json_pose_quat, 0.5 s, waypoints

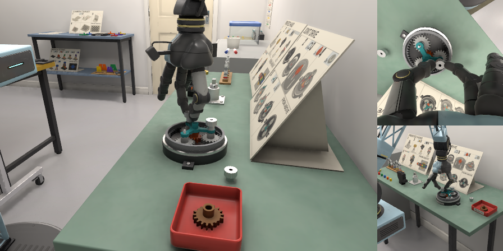R 633 78 89, -1 1 -100, -51 86 1, 18, tips 0 -22 175, 30 112 167, 0 19 177, -30 114 166. Camera 681 -533 313, -7 91 -40, 100 8 1
{"arm": {"position": [0.633, 0.078, 0.089], "rotation": [0.003, 0.263, -0.965, -0.004], "gripper": 0.018, "thumb": [0.000, -0.022, 0.175], "index": [0.030, 0.112, 0.167], "middle": [0.000, 0.019, 0.177], "ring": [-0.030, 0.114, 0.166]}}

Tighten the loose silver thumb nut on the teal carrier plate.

{"arm": {"position": [0.633, 0.079, 0.089], "rotation": [0.003, -0.149, -0.989, -0.003], "gripper": 0.004, "thumb": [0.000, 0.006, 0.161], "index": [0.030, 0.104, 0.172], "middle": [0.000, -0.024, 0.152], "ring": [-0.030, 0.102, 0.174]}}
